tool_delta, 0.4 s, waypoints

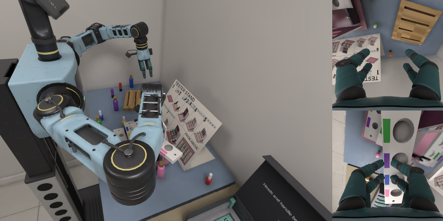R -23 542 503, 1 100 0, 69 0 72, 10, tips 18 -14 130, 19 13 131, -19 13 131, -19 -14 131. L -81 456 938, 14 99 4, -29 0 96, 74, tips 18 45 131, 19 -45 131, -19 -45 131, -19 46 131. Base. Camera 767, 4 61 79, 100 -7 0

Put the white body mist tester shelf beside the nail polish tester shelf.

R609541515501501545490t500520490i500469481m500469481r500532481 L500501500500500500501t500500500i500500500m500500500r500500500 B500500500
